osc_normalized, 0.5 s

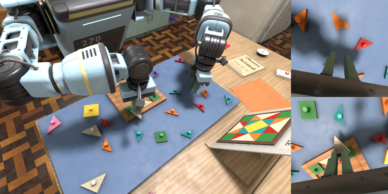R 506 -63 97, 0 -1 -100, -30 -95 0, 11. L 558 197 85, -1 -1 -100, 82 -58 0, 22. Base. Camera 786 -258 578, -48 40 -78, 60 80 4

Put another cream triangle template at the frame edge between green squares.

[-0.432, 0.527, -0.028, 0.001, 0.003, 0.544, 1.00, 0.154, 0.380, -0.017, 0.001, -0.006, -0.113, 0.61, 0.000, 0.000, 0.000]
